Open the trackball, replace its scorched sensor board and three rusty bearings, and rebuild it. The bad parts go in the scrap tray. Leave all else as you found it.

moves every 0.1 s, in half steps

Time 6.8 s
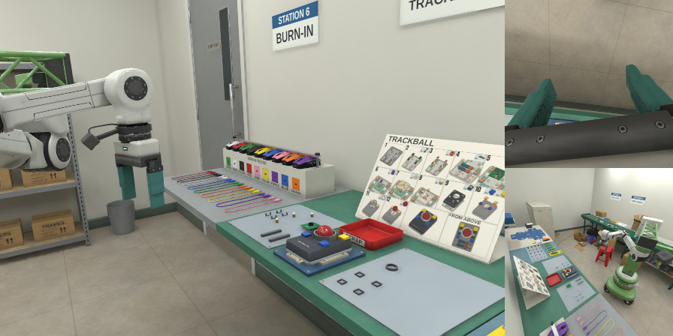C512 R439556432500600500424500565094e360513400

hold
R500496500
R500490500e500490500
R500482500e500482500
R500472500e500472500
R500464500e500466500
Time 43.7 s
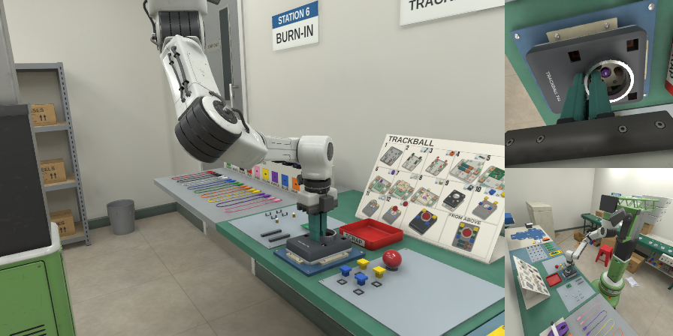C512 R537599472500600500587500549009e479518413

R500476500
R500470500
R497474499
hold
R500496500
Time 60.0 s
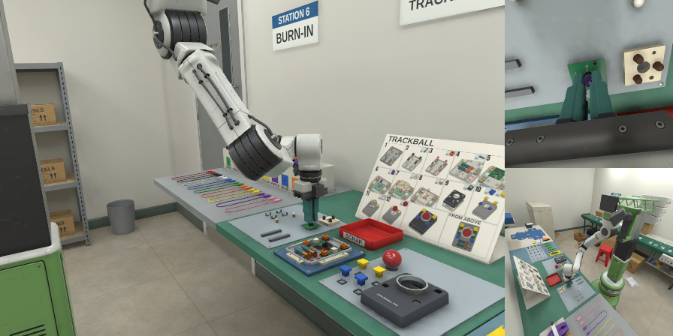C512 R540604516500600501586500550011e499534441

R500506500
R497510499
hold
hold
R498506501
R500502500
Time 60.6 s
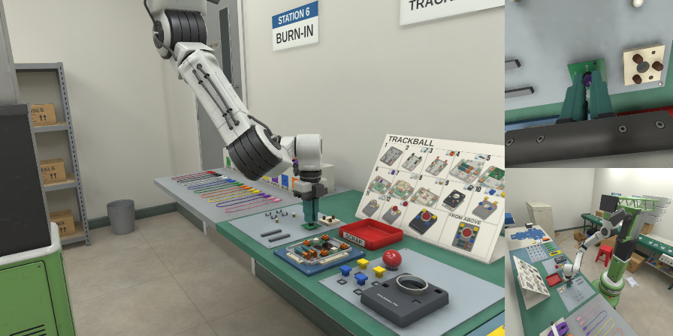C512 R540604516500600501587499550011e499534441

R498500501
R496500502
R496500500
hold
R500500496
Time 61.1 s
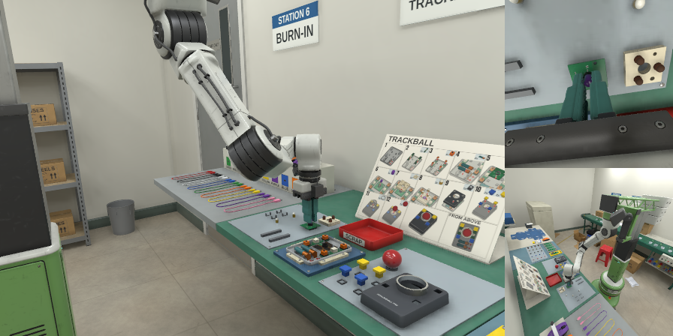C512 R539604517500600500587500550011e499534442

hold
R503500497
R504500498
R503500501e509494501
R502500504e507496501
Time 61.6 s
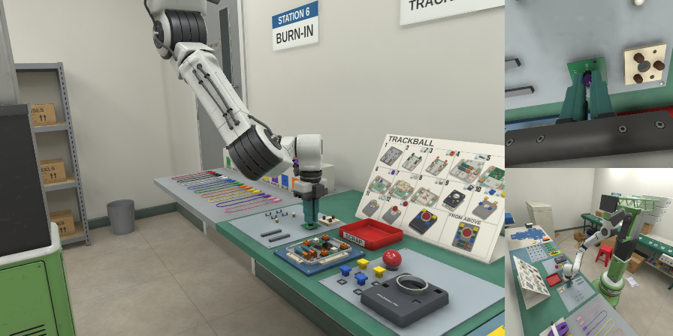C512 R540604516500600500587500550011e500534441

R499504503
R496508502
hold
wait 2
R500500500500500500507
hold
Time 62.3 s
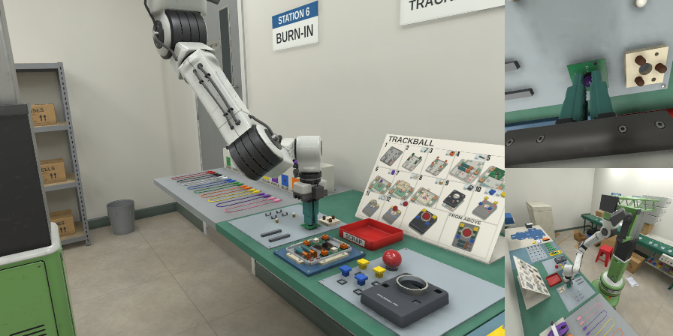C512 R539605516500600500587500550011e500534442

hold
hold
hold
hold
R500492500
R500478500
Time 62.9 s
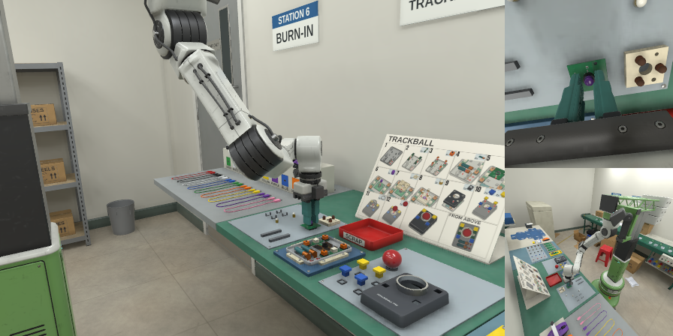C512 R539605516500600500587500550018e500534442

R500466489500500500539
R500458470
R504460446
R507470423e479464439
R507482408e472460433
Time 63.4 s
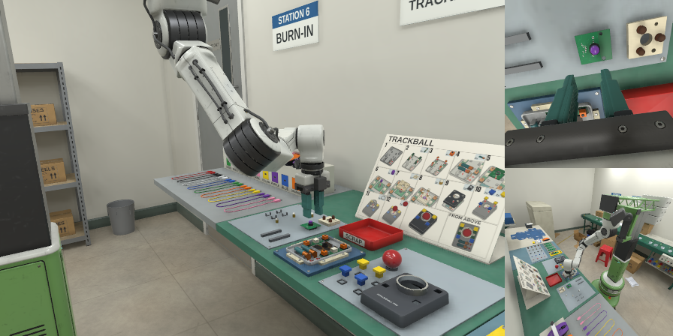C512 R540596509500600500587500550033e497529433

R507490402e465460437
R508498404e459464443
R508506404e460466450
R506518411e463474459
R505530424e469484472
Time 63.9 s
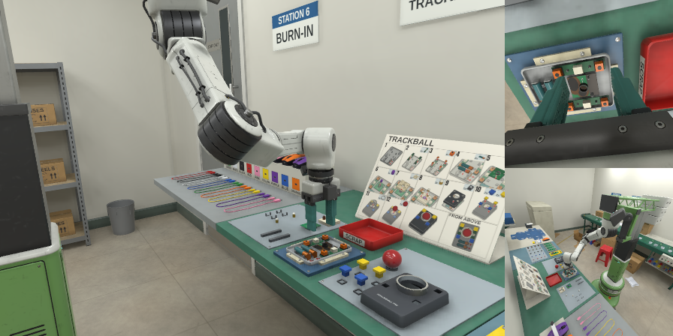C512 R542596482500600500587500550057e487520418

R505540448e478496489
R502546473
R500540494
R500526500
R501512502
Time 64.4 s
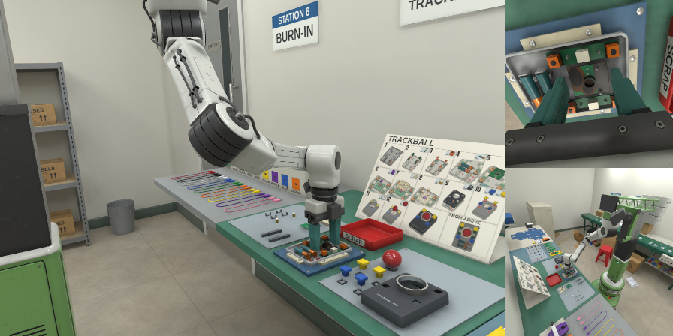C512 R542606475500600500587500550057e484521418

R501504502
hold
R500498500499500498488
hold
R500500500500500500500
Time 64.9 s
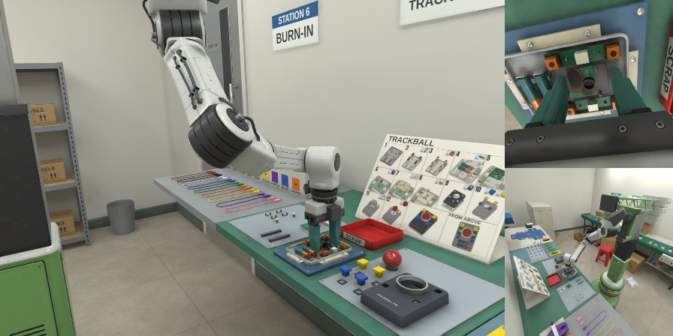C512 R542607475500600500587500550057e483521418

hold
hold
hold
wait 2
R500492500
R500484500
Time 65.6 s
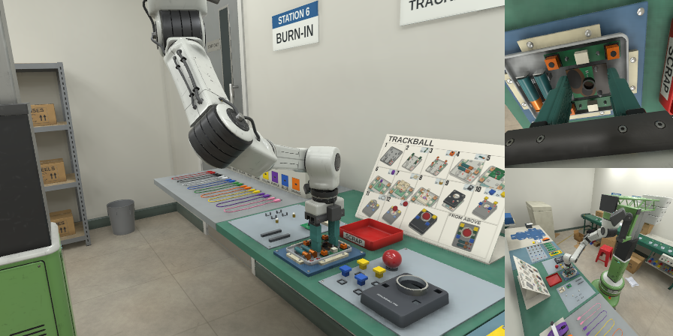C512 R542607475500600500587500550049e484521418

R500472500
R503462501
R518458517
R538462534e549492514
R559474554e570500534
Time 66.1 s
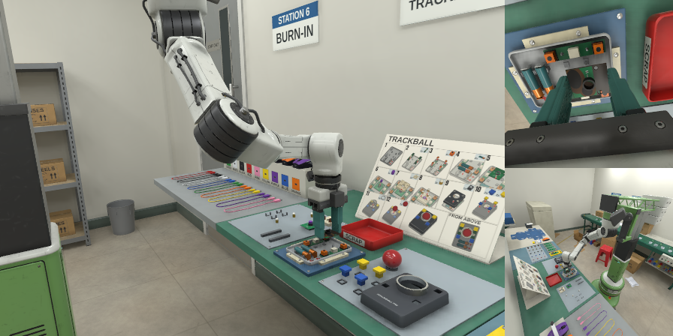C512 R545598477500600500587500550049e488519418

R571486562e579506550
R576498568e577510561
R575506566e575510566
R574512564e569508567
R570516560e562506567
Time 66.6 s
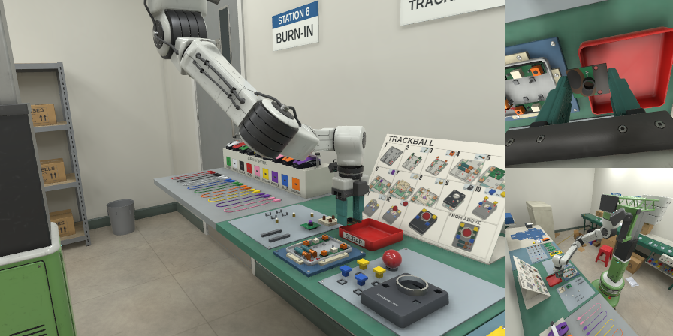C512 R564597493499600500587501550049e508521433

R555518549e547504556
R536520535e530504542
R520514516499502498500
hold
hold
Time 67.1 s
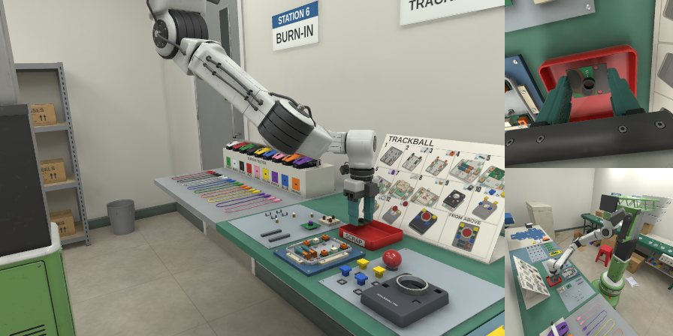C512 R574601502500600499587500549049e516522443

hold
hold
R501514497
R503528497500498500500
R501538497
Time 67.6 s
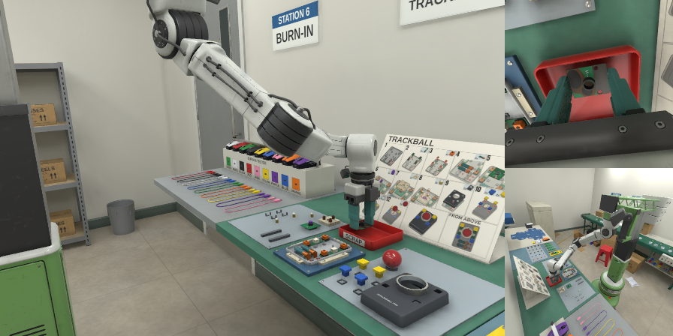C512 R575605502500600500587500550049e516523444

R499536498
R500526500
R500512500500500500510
R500504500500500500508
hold
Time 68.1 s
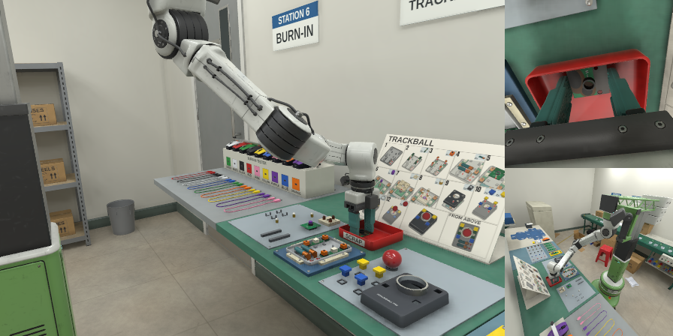C512 R575610501500600500587500550049e515525446

hold
hold
hold
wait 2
R500488500
R500474500e504488488
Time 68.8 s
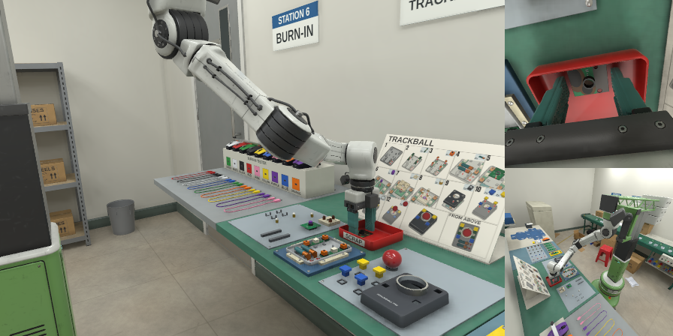C512 R575608502500600500587500550057e515525446

R500460500e504482483
R496454502e503482481
R476454510e493490479
R451462518e485498478
R432476528e475510482
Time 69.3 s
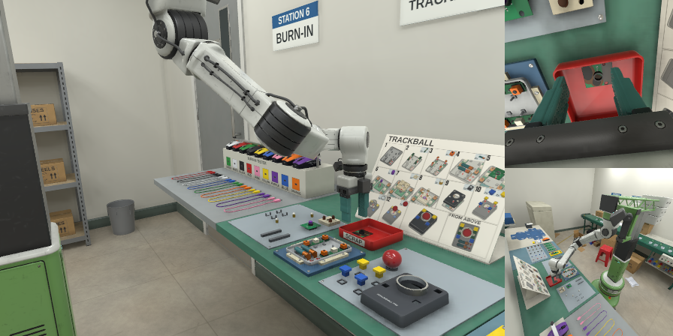C512 R568598504500600500586500550057e514522441

R421490533e470518486
R415500535e468524491
R415504535e468524496
R419510534e470526500
R424516531e473524503
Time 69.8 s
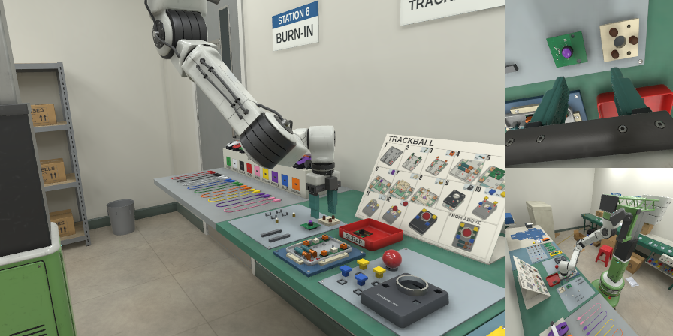C512 R547598513500600500586500550057e506528439

R441520524
R459520517
R478512509
hold
hold
hold
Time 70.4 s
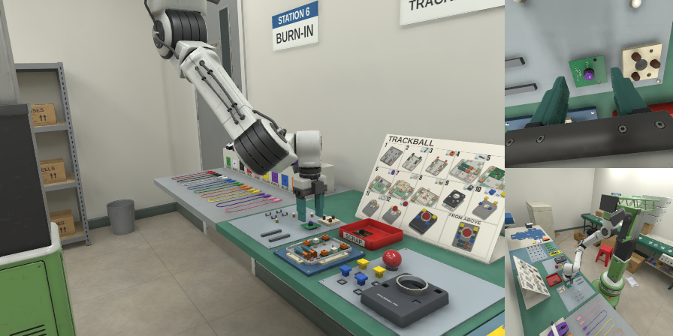C512 R539602516500600500587500550057e503531440

R500520500502498499500
R499536503
R497534503
R498518501
R499508498
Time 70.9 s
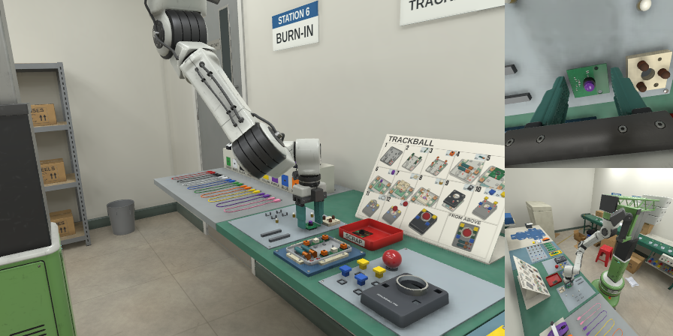C512 R539608517500600500586500551057e501533442

hold
hold
R500498500500500500487
hold
hold
hold
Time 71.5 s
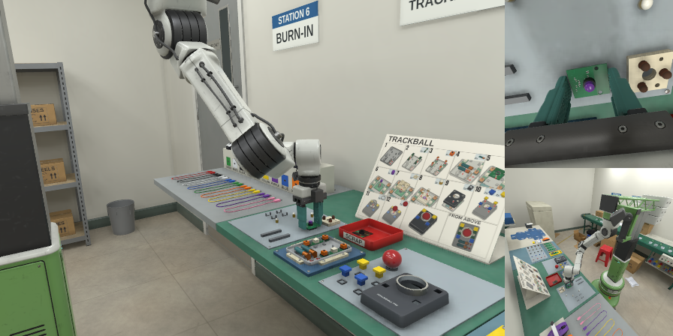C512 R539608517500600500586500551050e501533442

R500500500
hold
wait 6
R501492502
R501482497
R500466485
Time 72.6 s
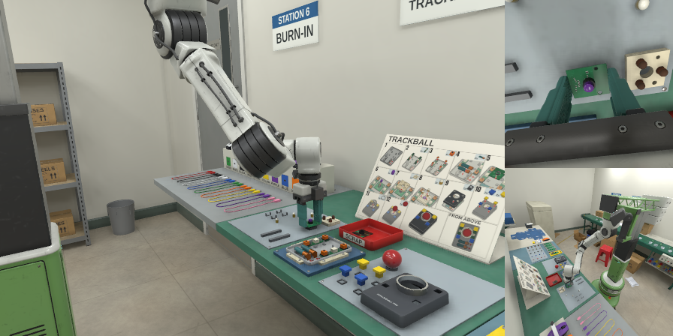C512 R539606517500600500586499551049e501533441

R503454466e501474467
R505454439e493464447
R509462416e480458435
R507474402e465458430
R507484397e460458434
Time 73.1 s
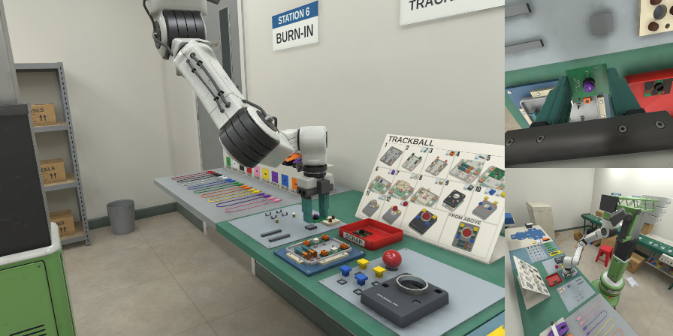C512 R541596497501600500586499551049e497524427

R507496397e458460440
R510504398498502501500e460464450
R507520413e463476463
R505534433e472488479
R504540462
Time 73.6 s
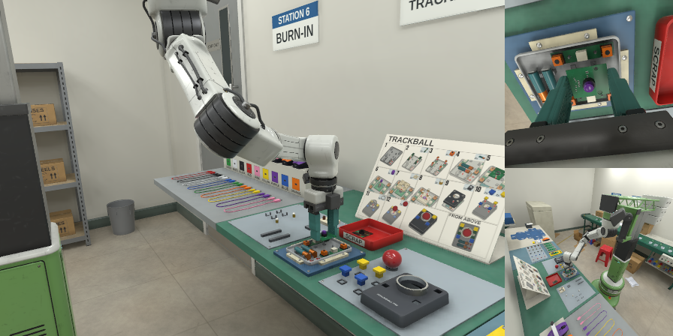C512 R542601476500600500587500550049e487516416

R501536487
R500526500
R500512500500500500500
R500504500
hold
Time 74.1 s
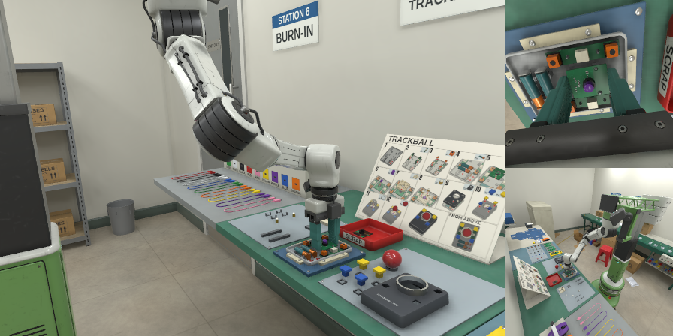C512 R542605475500600500586500550049e486518417

hold
hold
R500504500
R500508500
R500508500
R500504500500500500510
